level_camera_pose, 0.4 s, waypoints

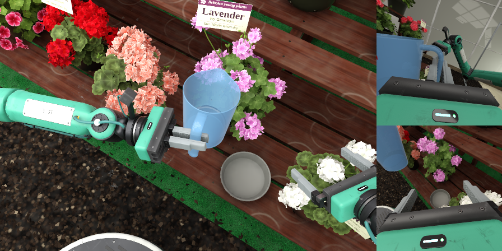R 280 601 174, -29 60 75, 92 -3 38, 110. L 28 561 210, 95 -18 -25, -28 -19 -94, 10. Camera 1348, 0 92 40, 100 0 0
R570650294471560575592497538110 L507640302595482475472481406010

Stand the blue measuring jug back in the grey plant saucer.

L525671292596482480479494402000
